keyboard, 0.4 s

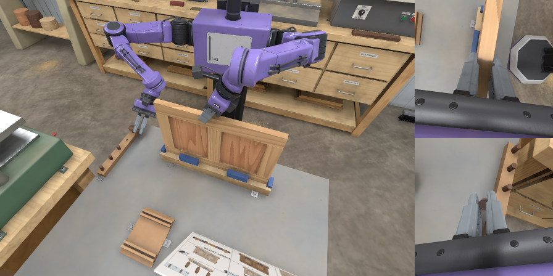R -296 652 578, -37 70 -61, -86 -51 -6, 13. L -8 442 449, -44 88 17, 37 0 93, 20. Base. Camera 752, 0 78 63, 100 1 0

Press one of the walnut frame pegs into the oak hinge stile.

R> d55 f1 s6 k5 q20 j23 x13 L> x19
